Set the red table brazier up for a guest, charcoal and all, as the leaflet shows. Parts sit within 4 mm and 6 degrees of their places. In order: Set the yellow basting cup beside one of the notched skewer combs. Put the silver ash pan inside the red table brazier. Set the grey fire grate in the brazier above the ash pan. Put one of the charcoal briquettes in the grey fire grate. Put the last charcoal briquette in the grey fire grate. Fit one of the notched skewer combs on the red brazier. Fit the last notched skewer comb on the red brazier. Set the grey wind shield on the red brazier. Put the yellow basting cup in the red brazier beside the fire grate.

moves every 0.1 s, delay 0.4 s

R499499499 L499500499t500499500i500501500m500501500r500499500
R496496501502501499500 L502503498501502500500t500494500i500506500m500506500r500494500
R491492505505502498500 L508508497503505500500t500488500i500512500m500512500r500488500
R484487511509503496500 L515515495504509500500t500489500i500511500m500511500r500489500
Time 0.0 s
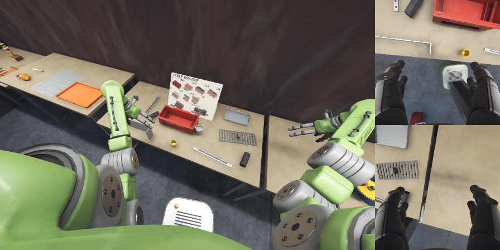C555 R661650337491598520598512482126t518426647i518574647m482574647r482426647e605591277 L430649361515599508595488470126t518574647i518426647m482426647r482574647e442608284

R478482516512504495500 L521521493506513499500t500491500i500511500m500511500r500489500
R475479519514505494500 L524525492507516498500t500494500i500511500m500511500r500489500
R473478520515505493500 L526526493508517498500t500495500i500511500m500511500r500489500
R473478521515505493500 L527527493508517498500t500495500i500511500m500511500r500489500
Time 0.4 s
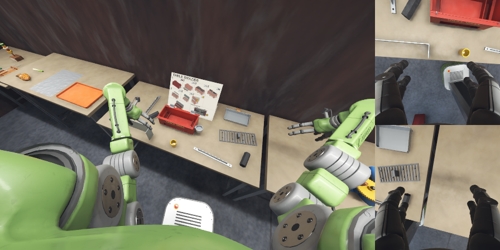C555 R658647340495596527598511481126t518426647i518574647m482574647r482426647e601594275 L434653360515598510593490463110t518563647i518437647m482437647r482563647e444611282

R472477522516506493500 L528528493507517497500t500493500i500511500m500511500r500489500
R473477522516506493500 L528528493507517497500t500492500i500511500m500511500r500489500
R474479521515505493500 L527527493507517496500t500492500i500511500m500511500r500489500
R478482518512504493500 L527527492507517496500t500491500i500510500m500510500r500490500
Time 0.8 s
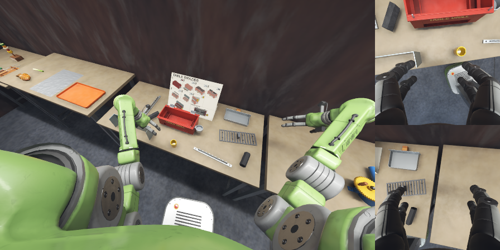C555 R648639350507589546597505475126t518426647i518574647m482574647r482426647e589603270 L445664358521596517581493442089t518555647i518450647m482450647r482550647e448620274

R483486513510503495500 L527527493507517495500t500491500i500505500m500505500r500495500
R489491507506502497500 L527527493507516495500t500492500i500504500m500504500r500496500
L526526493506515495500t500498500
R499499500 L522522494505514495500t500490498i500518496m500518496r500482496
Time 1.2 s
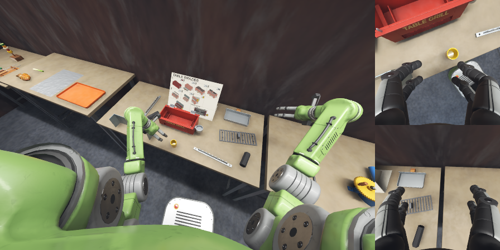C555 R638630359520576562595501468126t518426647i518574647m482574647r482426647e578610267 L458675355530594519564496423065t518545647i518463647m482463647r482537647e450627267

L517516496504511496500t500497500i500501500m500501500r500499500
L510509497502506497500t500496500i500502500m500502500r500498500
L504504498501503499500i500492501m500492501r500508501
hold
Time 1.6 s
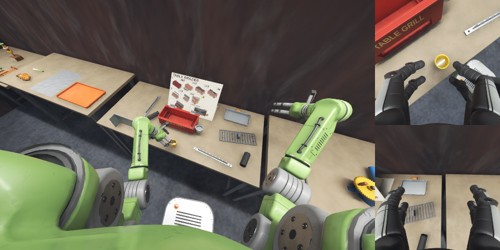C555 R636627362523572565594500466126t518426647i518574647m482574647r482426647e576611266 L469686353540590519544499410050t518536647i518471646m482471646r482529646e451632264

hold
hold
hold
hold
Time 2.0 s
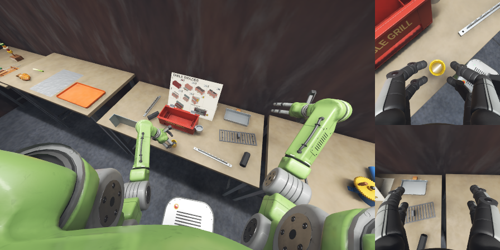C555 R636627362523572565594500466126t518426647i518574647m482574647r482426647e575611266 L471689352543588518539500408047t518533647i518470646m482470646r482530646e451633264

R499499498 L499499499
hold
L499499498
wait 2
L501504500
L502510501
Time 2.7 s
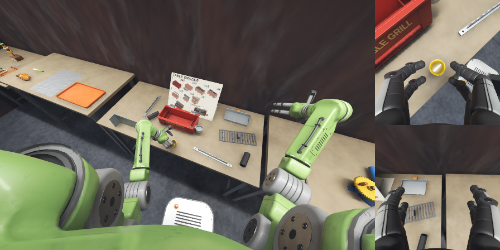C555 R636627361523572565594500466126t518426647i518574647m482574647r482426647e575612265 L471689352543588518539500408049t518532647i518468646m482468646r482532646e451633264

L503516502
L504519502500499499500
L504519502
L504517500t500497500i500502500m500502500r500498500
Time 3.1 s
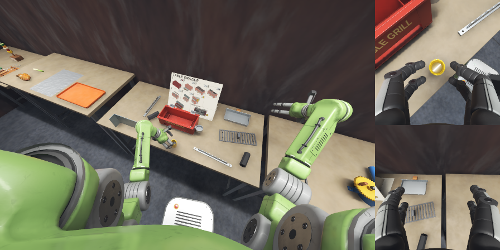C555 R636627361523572565594500466126t518426647i518574647m482574647r482426647e575612266 L471689352543588518539500408049t518532647i518468646m482468646r482532646e451633264

L503511501t500492500i500508500m500508500r500492500
L501507499t500488500i500512500m500512500r500488500
L500503499t500489500i500511500m500511500r500488500
Lt500497499i500504499m500504499r500496499
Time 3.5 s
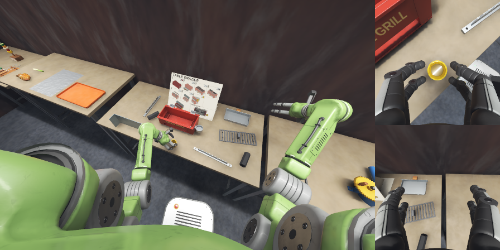C555 R636627361523572565594500466126t518426647i518574647m482574647r482426647e575611265 L473698353544588518539499408049t518532647i518468646m482468646r482532646e451635265

Lt500493497i500510497m500510497r500491497
Lt500487494i500519493m500519493r500483493
Lt500484494i500522492m500522492r500480492
Li500520492
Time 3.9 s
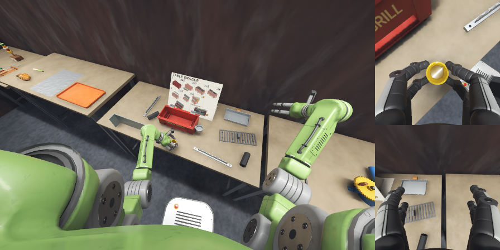C555 R636627361523572565594500466126t518426647i518574647m482574647r482426647e575612266 L474701353544588518540500408029t518522647i518477647m482477647r482522647e451636265

Lt500486495
hold
hold
L500494500
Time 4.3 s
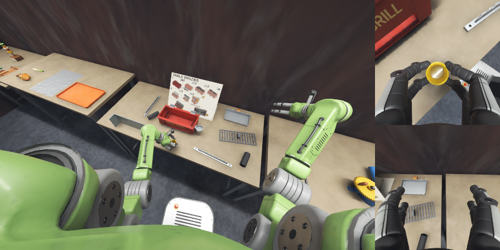C555 R636627361523572565594500466126t518426647i518574647m482574647r482426647e575612266 L474701353544588518540500408026t519521646i518479646m482478646r482521645e451636265

L500488499
L505484496e501500496
L511485491500500501500e502500492
L522488485e503500486
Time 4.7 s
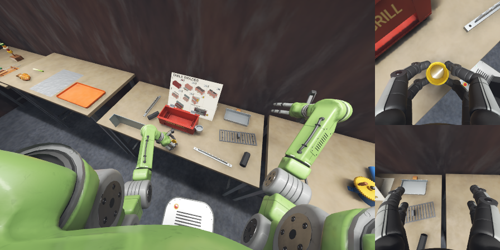C555 R636627361523572565594500466126t518426647i518574647m482574647r482426647e575611266 L474700353544588518540500408026t519521646i518479645m482479646r482521645e451635265

L531493479500501501500
L537498475
R499499499 L538500474500500501500
L532502478
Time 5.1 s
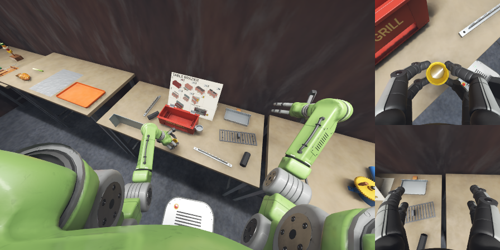C555 R636627361523572565594500466126t518426647i518574647m482574647r482426647e576611265 L479694350543589519540500408026t519521646i518479645m482479646r482521645e452635261

L523501484
L512500491
hold
hold
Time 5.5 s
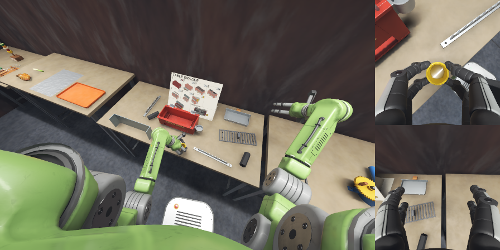C555 R635627361523572565594500466126t518426647i518574647m482574647r482426647e575611266 L494694340541589519539501408026t519521646i518479645m482479646r482521645e452635253

hold
L499503500499501500500
L499508500498501500500
L499512499
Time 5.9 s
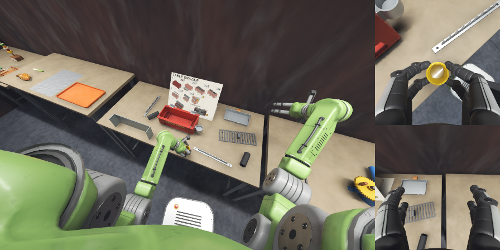C555 R635627361523572565594500466126t518426647i518574647m482574647r482426647e575611266 L497694338541589518539501408026t519521646i518479645m482479646r482521645e452635252

L499513499
L499511499
L499507499
hold
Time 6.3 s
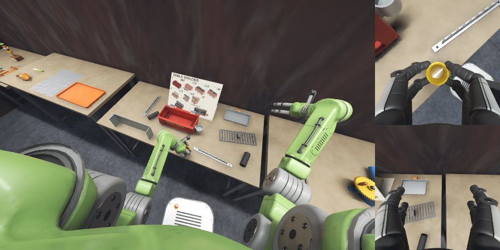C555 R635627361523572565594500466126t518426647i518574647m482574647r482426647e575611266 L497697338541590516539499408026t519521646i518479645m482479646r482521645e452635253

hold
hold
hold
hold
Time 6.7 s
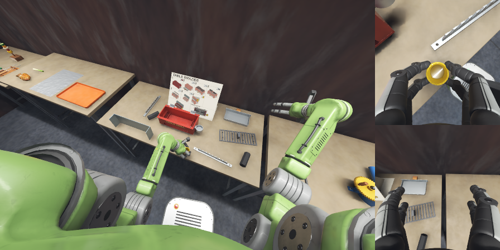C555 R635627361523572565594500466126t518426647i518574647m482574647r482426647e575611266 L497701338541590516539499408026t519521646i518479645m482479646r482521645e452636253

L499501499t499493498i500510497m500510497r500490497
Lt499500500i500501500m500501500r500499500
L499502499t500501500i500499500m500499500r500501500
Lt500501500i500499500m500499500r500501500
Lt500502500i500498500m500498500r500502500
R498499498t500503500i500497500m500498500r500502500 L499499500t500502500i500498500m500498500r500503500
R494499492t500508500i500492500m500492500r500508500 L498494499t500505500i500495500m500495500r500505500
R488498485t500512500i500488500m500488500r500512500 L497488499
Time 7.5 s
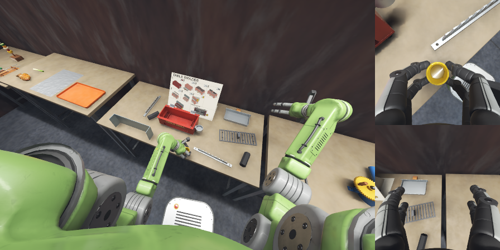C555 R635627361523572565594500466126t518426647i518574647m482574647r482426647e575611266 L497701338541590517539499408030t519523646i518477646m482477646r482523646e452636254

R481498476t500510500i500489500m500489500r500511500 L495480501500499500500t500503500
R476498471t500507500i500489500m500489500r500511500 L493473506501498499500i500498501r500502501
R478499474t500505500i500489500m500489500r500511500e483510479 L491469517501497498500m500499501
R483500481t500505500i500489500m500489500r500511500e488508485 L489469528501496498500t500501500
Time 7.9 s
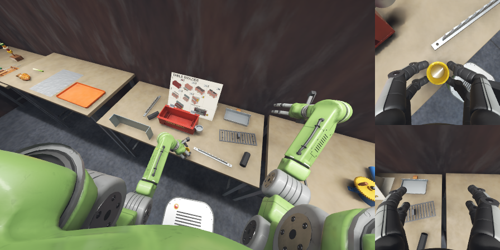C555 R633627358523572565594500466115t518435647i518565647m482565647r482435647e573613263 L496699338541590516539499408039t519528646i518473646m482473646r482527646e452636253

R491501491t500506500i500489500m500489500r500511500e494505493 L487470538501494497500
Rt500507500i500489500m500489500r500511500 L485473543502493497500
R500500500500500500500t500508500i500489500m500489500r500511500 L485474545502493497500
Rt500509500i500489500m500489500r500511500 L485475544502493497500
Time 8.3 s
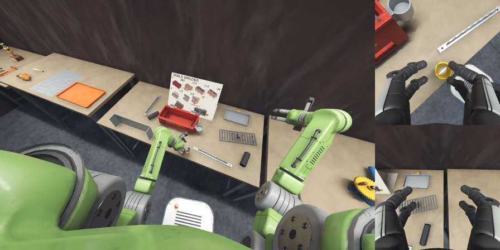C555 R625627349524572565594500466092t518444647i518551647m482552647r482448647e567616256 L494687346542588519542499409042t519529646i518471647m482471647r482529647e453633258

Rt500509500i500488500m500488500r500512500 L484474544503492496500
Rt500509500i500488500m500488500r500512500 L484474544503492497500
Rt500509500i500487500m500487500r500513500 L485477542503493497500
Rt500512499i500487499m500487499r500513499 L486482539503494497500
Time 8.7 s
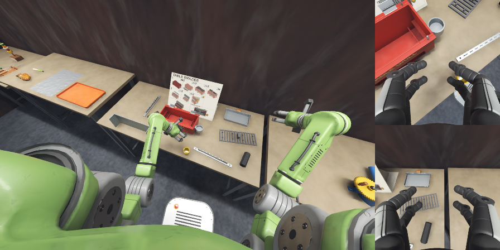C555 R624627348523572565594500466069t518453647i518538647m482538647r482462647e566617254 L488676364544586525551499414043t519530646i518471647m482471647r482529647e453630271

Rt500512499i500494499m500494499r500506499 L489490531502495498500
Rt500512500i500494500m500494500r500506500 L492495522502496499500
Rt500512500m500496500r500504500 L496499510
Rt500503500i500494499m500494499r500506499 L499499502501499500500
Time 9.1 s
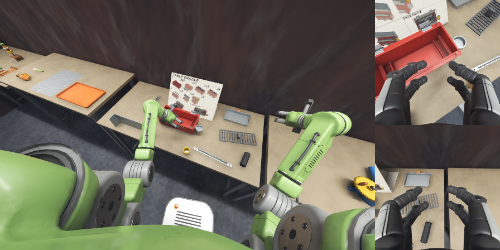C555 R624627348524572565594500466041t518466647i518523647m482523647r482477647e566617254 L482667382546583533559499419043t519530646i518471647m482471647r482529647e452625285

Rt500514495i500477491m500477491r500523491
Rt500504500i500500499m500500501r500500501
Rt500509497i500490496m500490496r500510496
Rt500497502i500511504m500510503r500490503
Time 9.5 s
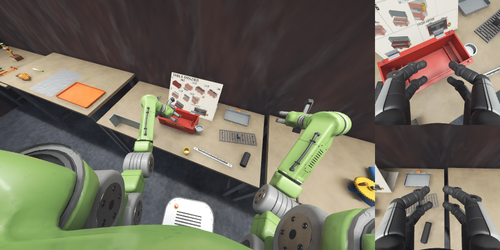C555 R624627348524572565594500466022t518479646i518517647m482517646r482483646e566617254 L480666388545582535562499422043t519530646i518471647m482471647r482529647e452624289

B502501501
B509505503
Rt500498501 B519511506
B529516510
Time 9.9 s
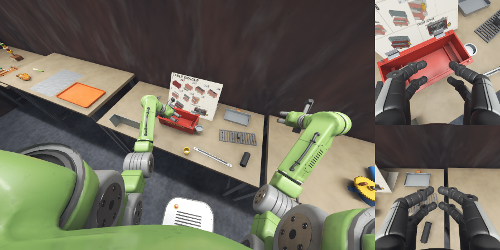C555 R624627348524572565594500466004t518487644i518508643m482508644r482492644e566617254 L480666388545582536562500422043t519530646i518471647m482471647r482529647e452624289

B537521513
B544525515
B549528517
B552530518
